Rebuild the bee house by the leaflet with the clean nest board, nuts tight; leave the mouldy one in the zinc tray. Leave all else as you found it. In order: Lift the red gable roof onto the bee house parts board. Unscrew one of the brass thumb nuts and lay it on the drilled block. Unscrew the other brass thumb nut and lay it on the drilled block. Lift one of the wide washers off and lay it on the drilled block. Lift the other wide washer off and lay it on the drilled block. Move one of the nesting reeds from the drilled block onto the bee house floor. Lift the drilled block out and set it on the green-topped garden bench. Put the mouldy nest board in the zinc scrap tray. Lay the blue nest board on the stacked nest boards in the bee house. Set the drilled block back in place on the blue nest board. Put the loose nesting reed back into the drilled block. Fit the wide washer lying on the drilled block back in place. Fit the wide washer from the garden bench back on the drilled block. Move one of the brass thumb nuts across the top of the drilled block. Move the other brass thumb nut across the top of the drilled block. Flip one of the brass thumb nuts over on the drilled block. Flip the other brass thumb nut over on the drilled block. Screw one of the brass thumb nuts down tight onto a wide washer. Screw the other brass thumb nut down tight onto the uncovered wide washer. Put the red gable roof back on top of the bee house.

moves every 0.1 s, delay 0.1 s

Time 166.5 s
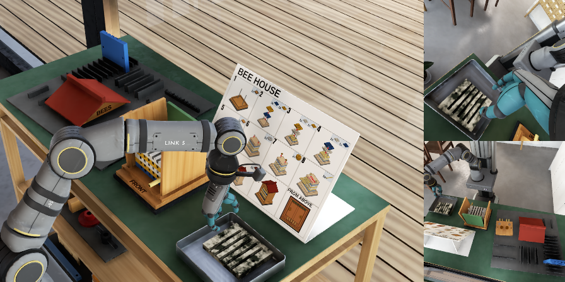C538 R515744499534590528430544444030t513510604i513569606m505536562e439691489

hold
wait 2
Rt500499500i500501500m500500501
Rt500495501i501506501m500501510
Rt500488501i503514501m499512530
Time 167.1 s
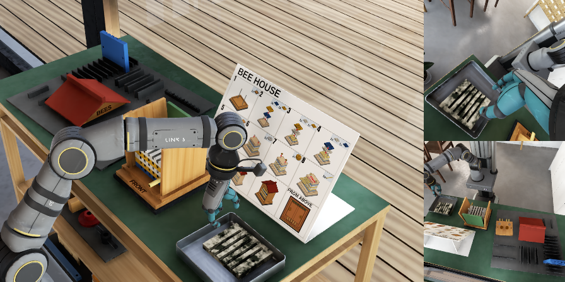C538 R515742499534590528430544444030t513510604i513569606m505536562e439691489

Rt500483500i504517499m498531540
Rt500484498i504514498m499549532
Rm500539515
Rm500525502
